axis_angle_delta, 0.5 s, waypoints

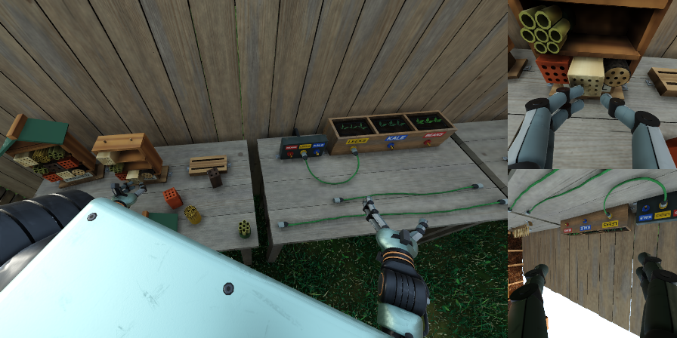R 477 -265 297, 96 -8 -27, 6 100 -7, 126, tips 0 -75 146, 12 74 147, -12 74 147. L 293 672 97, 76 44 -48, 50 -86 0, 23, tips 0 20 145, 12 -20 146, -12 -19 146. Base. Camera 115 30 841, 52 22 -83, 40 -92 0

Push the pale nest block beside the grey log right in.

right position: 0.1 0.0 0.0; rotation: 0.05 1.00 0.02 0.1; thumb: 0.0 0.0 0.0; index: 0.0 0.0 0.0; middle: 0.0 0.0 0.0
left position: 2.4 1.3 0.0; gripper: 1.9; thumb: 0.0 0.0 0.1; index: 0.0 0.1 0.1; middle: 0.0 0.0 0.0
base: 0.0 0.0 0.0
